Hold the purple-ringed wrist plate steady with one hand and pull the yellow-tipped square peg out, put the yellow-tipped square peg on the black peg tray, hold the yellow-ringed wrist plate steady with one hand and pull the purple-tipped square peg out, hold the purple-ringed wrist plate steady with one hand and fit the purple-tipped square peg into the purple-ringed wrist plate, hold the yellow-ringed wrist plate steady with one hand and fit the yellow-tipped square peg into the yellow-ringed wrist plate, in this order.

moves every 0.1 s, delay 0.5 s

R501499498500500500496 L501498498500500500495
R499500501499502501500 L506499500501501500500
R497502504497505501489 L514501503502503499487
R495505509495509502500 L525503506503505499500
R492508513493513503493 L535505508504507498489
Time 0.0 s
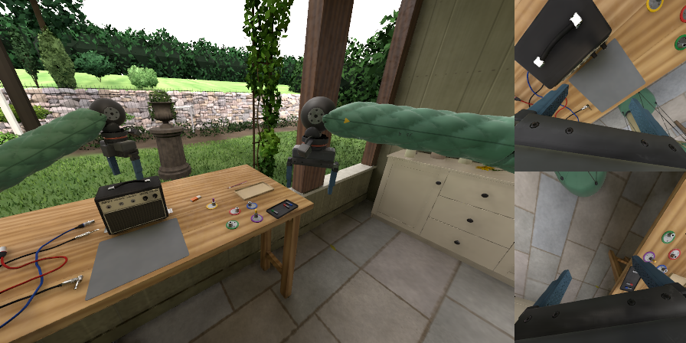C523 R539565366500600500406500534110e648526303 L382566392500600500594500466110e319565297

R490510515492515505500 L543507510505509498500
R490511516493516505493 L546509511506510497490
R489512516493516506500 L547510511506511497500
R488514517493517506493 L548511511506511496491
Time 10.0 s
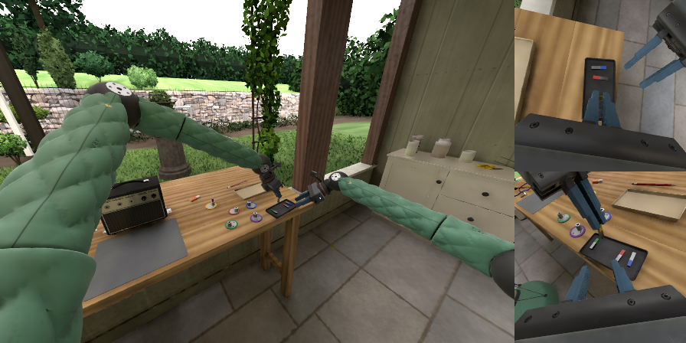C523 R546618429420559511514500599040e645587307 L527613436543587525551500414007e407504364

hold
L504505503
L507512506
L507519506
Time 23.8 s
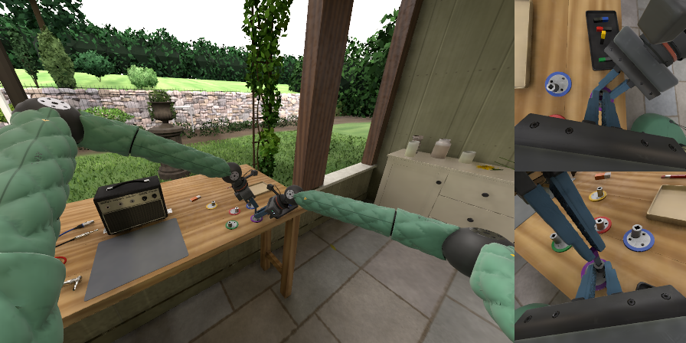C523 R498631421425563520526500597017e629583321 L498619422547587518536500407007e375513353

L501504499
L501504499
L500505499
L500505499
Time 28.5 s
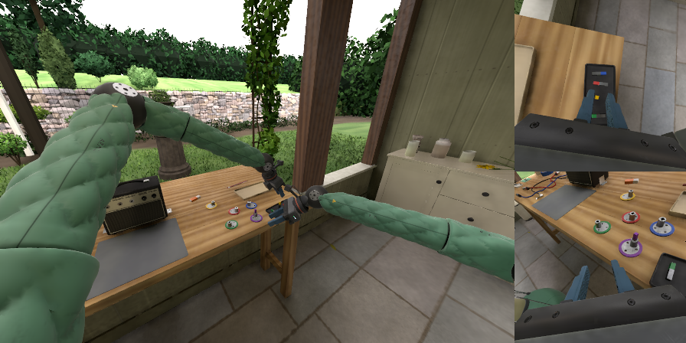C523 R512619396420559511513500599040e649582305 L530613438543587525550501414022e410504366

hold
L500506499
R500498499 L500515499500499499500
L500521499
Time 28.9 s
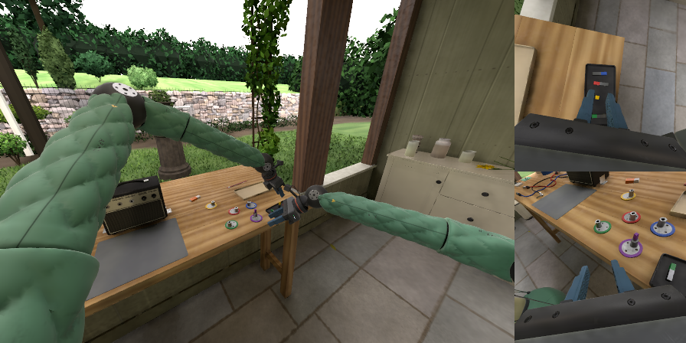C523 R512619396420559510512500599040e649582305 L529612438543587526550501414022e410504365

L500521499
L500517499
L500511499500500500500
hold
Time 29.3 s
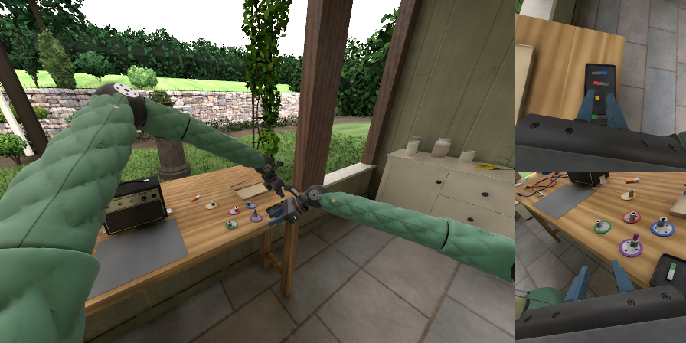C523 R512619396420559510512500599040e649582305 L529615439543587526551501414022e410505366

L500500498
L500499498500500500478
L501499498
R500499499
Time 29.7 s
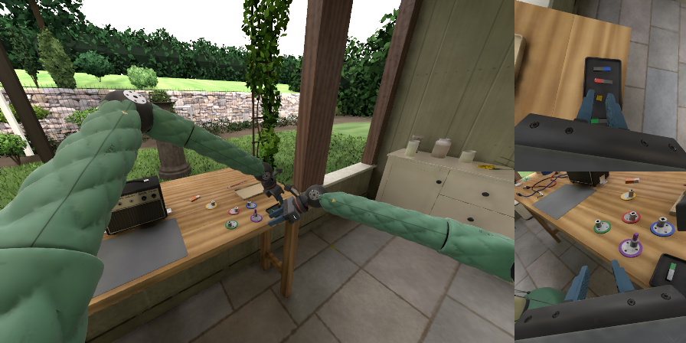C523 R512619396420559510512500599040e649582305 L529623439543586526551500414022e412508368

hold
hold
hold
L500489499
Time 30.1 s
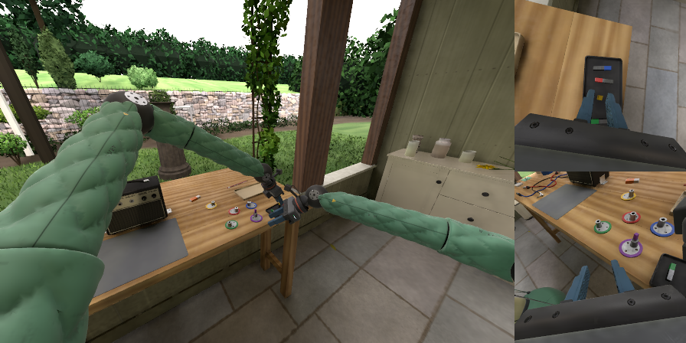C523 R512619396420559510512500599040e649582305 L529624439543586525551500414018e412509368

L498479499e499500500
L488472499
R499498499 L476470500500499500500
R493497505 L461477501500498500500
R484495512 L453486503500497500500
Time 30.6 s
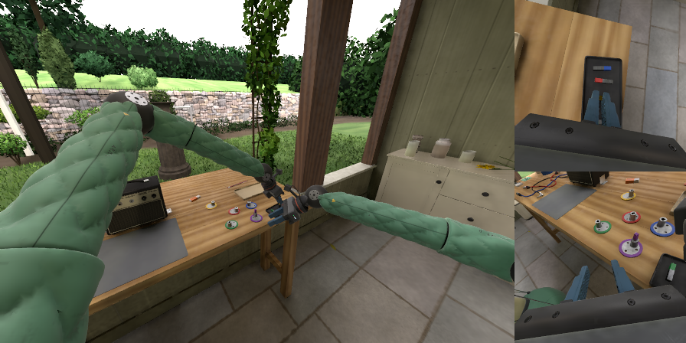C523 R512619396420559510512500599040e649582305 L529624439543586525551500414007e412509368

R474494520 L448493503500497500500
R467493525 L449494503500497501500
R462493529 L447494503500497501500
R461493531 L448494502500497500500
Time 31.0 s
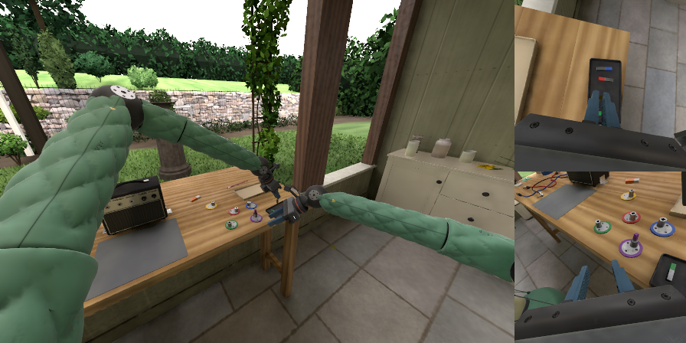C523 R512619396420559510512500599040e649582305 L524615439543586526552500414007e405505365

R459494532 L448496502500497500500
R460496531e450502528 L449497502500497501500
R459497531e446504527 L449498502500497501500
R459498532e444504525 L448499502500497500500
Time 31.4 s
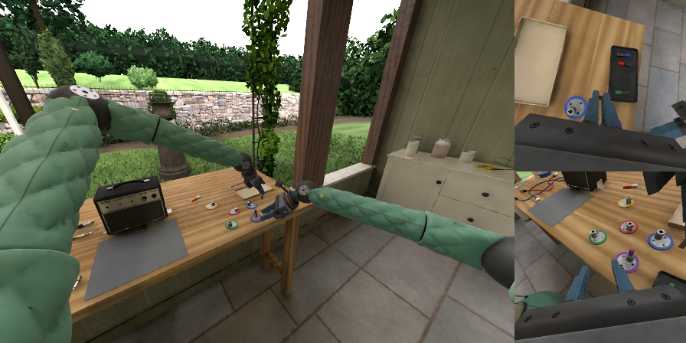C523 R502618404420559510512500599040e640582313 L503611441542586528555500417007e388507358

R460500532501501501500 L449500503500497500500
R460501532 L449501503500497500500
R462502529 L453502502500497501500
R464502527500501500500 L456502502
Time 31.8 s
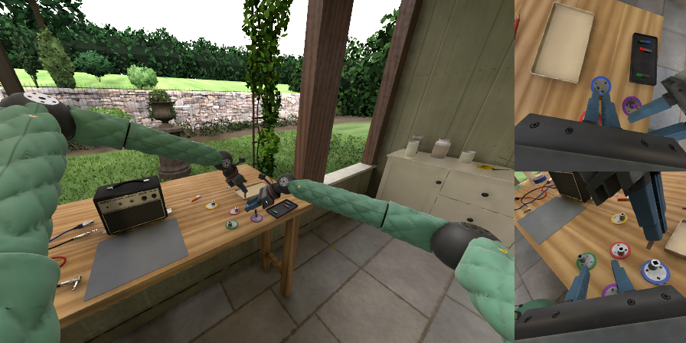C523 R485616418420559509512500599040e622581325 L482610442541586529559500419007e371511349

R471502523 L463501501500498500500
R476502519 L469501500500498500500
R484502513 L478500500
R490500507 L487499500501499500500
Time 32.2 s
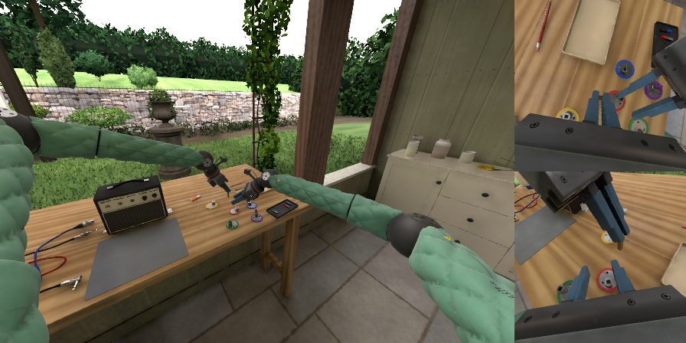C523 R468616432420559510512500599040e600582334 L460611444540586531562499422007e356518340

R496499503 L494499499
hold
R501497499 L501498499500500501500
hold
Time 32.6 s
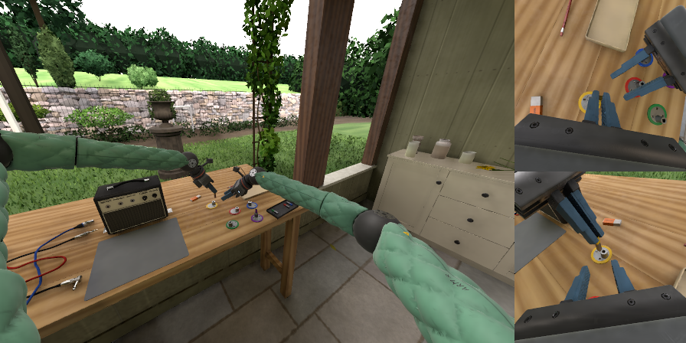C523 R455618442420559510512500599040e581583339 L444612445539586532564499424007e346525332

hold
L500498498
R500498499
hold
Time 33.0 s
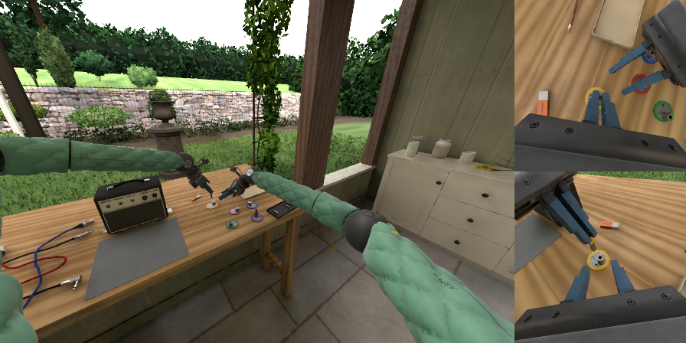C523 R452619445420559510513500599040e576583339 L440613445539586533565500424007e344527330

hold
R501498498
R497502498 L502499499
R490509500 L504502501
R483517501 L505506502
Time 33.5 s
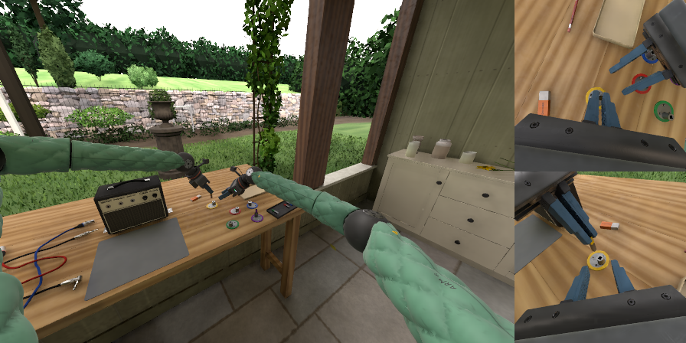C523 R452619445420559510513500599040e576583339 L440613445538586533565500424007e345526331

R479522501 L504509502
R481521500 L503509500
R487514499 L502505499
R494506499 L501502498
R498502498
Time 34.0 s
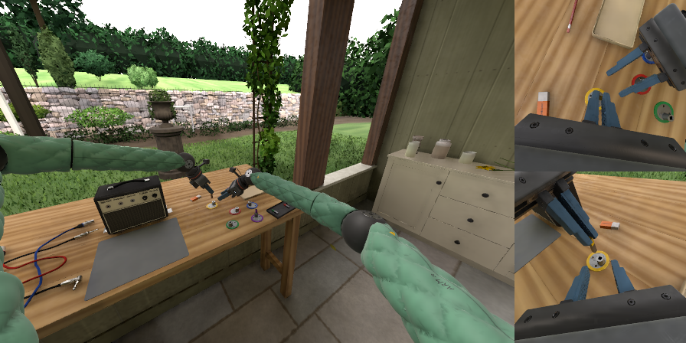C523 R450621445420559510513500599040e574584340 L441614446538586533565500424007e345526332

R500499498
hold
R501498499500500500460
hold
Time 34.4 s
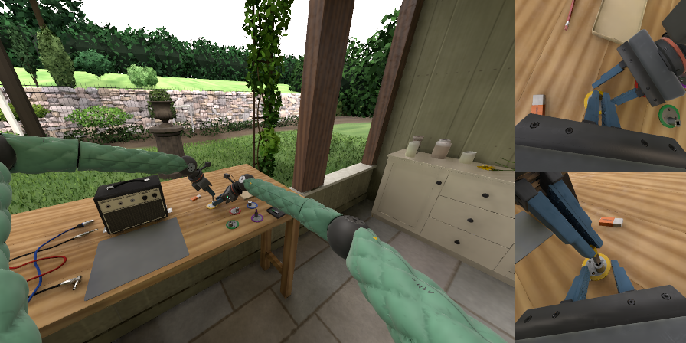C523 R442630446420559510513500599040e565589339 L442618446538586533565500424007e348526333

hold
hold
hold
hold
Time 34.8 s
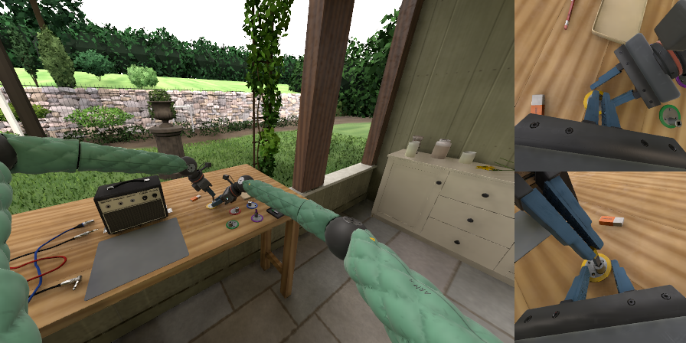C523 R442631446420559510513500599040e564589339 L442618447538586533565500424007e347526334

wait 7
L501499499500499500500
L501500500
L501501499
L500502498
L500503498
L500503498
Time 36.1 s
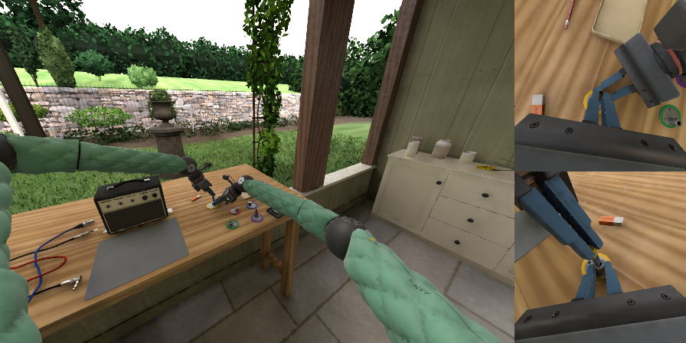C523 R442631446420559510513500599017e564589339 L442618446538586533565500424007e347526334

L501503499
L501503499
L500504498
L500505498
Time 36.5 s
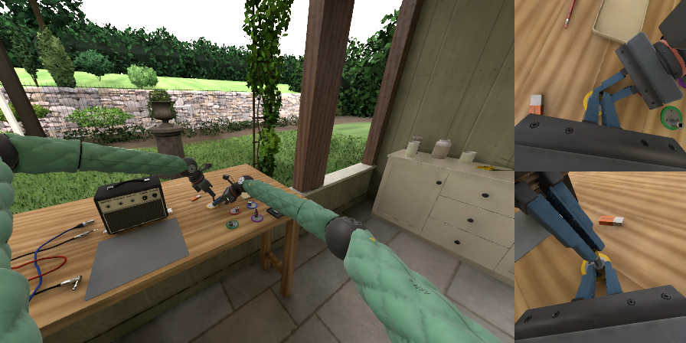C523 R442631446420559510513500599017e564589339 L442620447538586533566500425007e348526334

L500504498
L500504499
L500505499
L500506499
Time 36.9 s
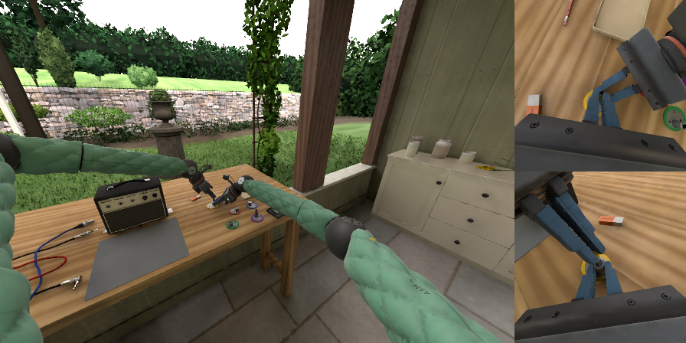C523 R442631446420559510513500599017e564589339 L442621447538586533566500425007e348527335

L500506498
L500504498
hold
hold
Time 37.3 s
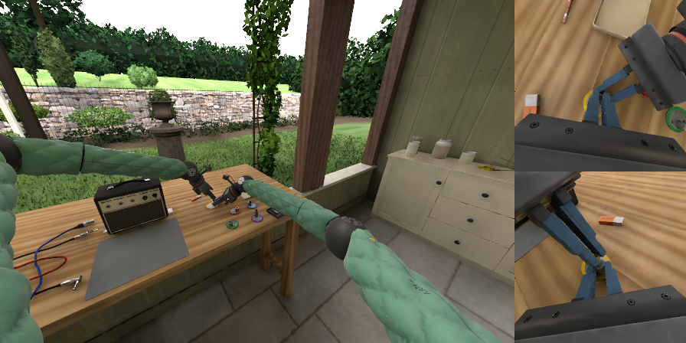C523 R442631446420559510513500599017e563589339 L442623447538586533566500425007e348527335

L500501499
L500497499
hold
R501498498 L500496498
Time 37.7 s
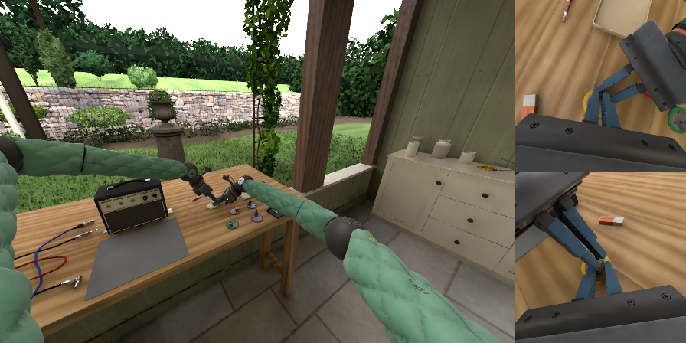C523 R442631447420559510513500599017e563589340 L442624447538586534566500425007e348528336

hold
hold
hold
R501499498501500500523 L501497498500500500511
hold
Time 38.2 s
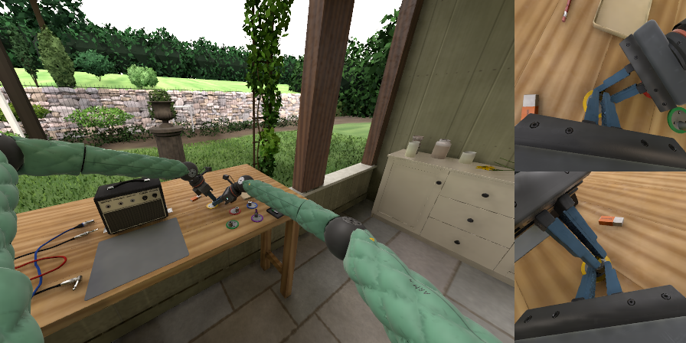C523 R442631446420559510513500599017e563589339 L442624447538586533566500425007e349527336

hold
R500498499500500499500 L500497499
hold
hold
R504493498 L500493498
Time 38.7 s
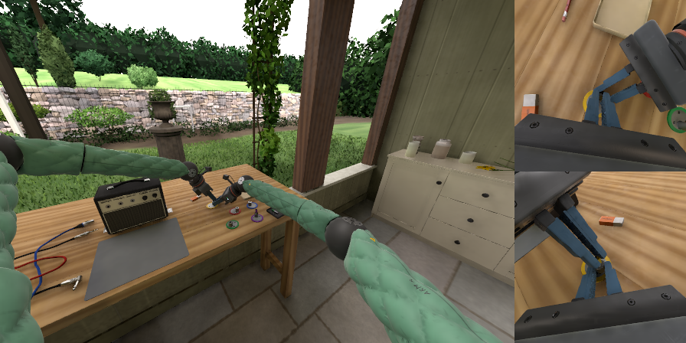C523 R442631446419558510513500599017e564590339 L442624447538586533566500425007e349527336

R509486497 L501484498
R515474496 L500471497500500500505
R520463496 L499460496
R521454496500500500506 L496452494500500500509
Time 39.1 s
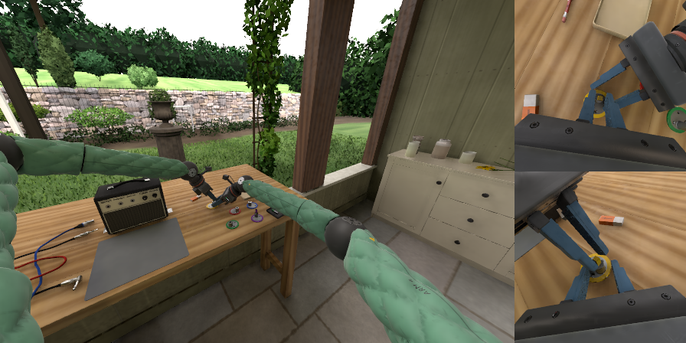C523 R442631446420559510513500599040e563589339 L442624447538586533566500425018e349527336

R518452496 L494452492
R514456496500500501507 L493457492500500500506
R512463497e501484502 L493465493
R511473497 L494473494
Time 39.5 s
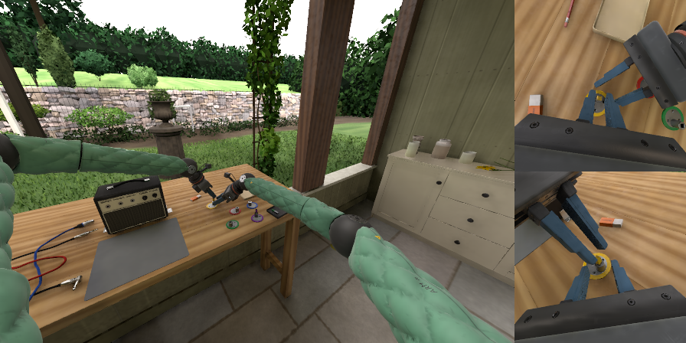C523 R445626445420559511513500599040e568587339 L442618447538586533566500425023e348526334

R509480498 L495481495
R505489498 L497489496
L499494497
L500497498500500500503
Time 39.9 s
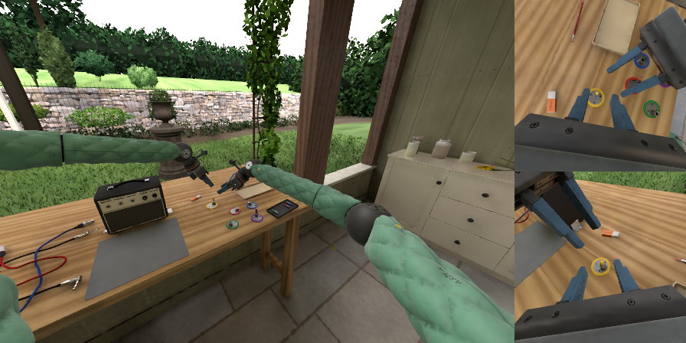C523 R452607445420559511513500599048e577577340 L439600445538586533566500425038e343524328

L501498498
hold
hold
hold
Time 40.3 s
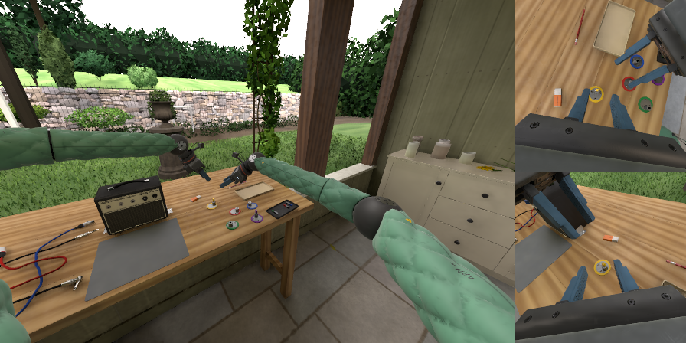C523 R456600444420558511513500599048e581573340 L437592443538586533566500425038e340524324

hold
hold
hold
hold
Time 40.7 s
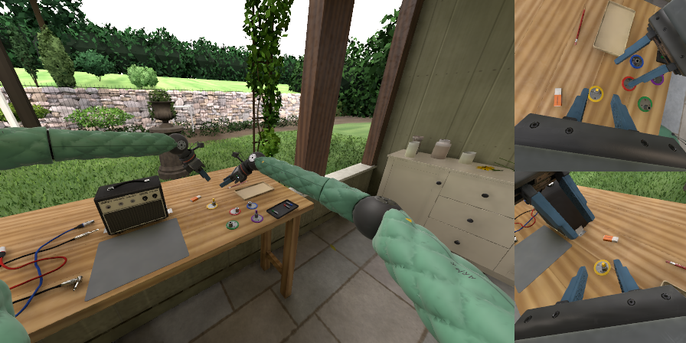C523 R456600444420558511513500599048e581573340 L437592443538586533566499425041e340524324

hold
hold
hold
hold
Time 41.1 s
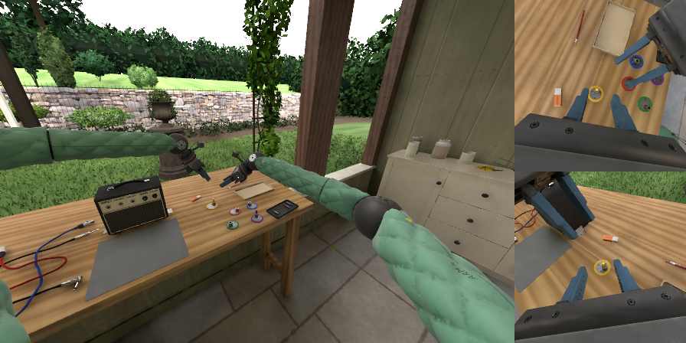C523 R456600444420558511513500599048e581573340 L437592443538586533566499425041e340524324

hold
hold
hold
hold
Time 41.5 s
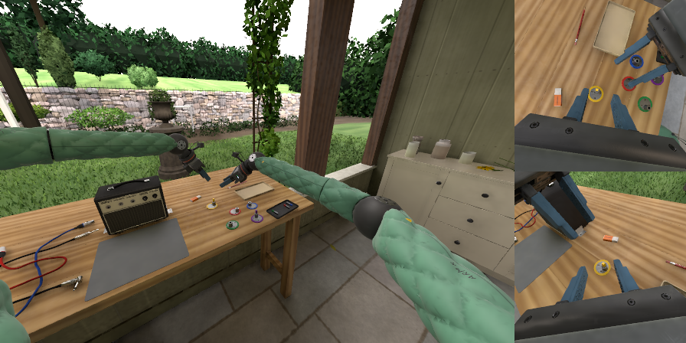C523 R456600444420558511513500599048e581573340 L437592443538586533566499425041e340524324

done
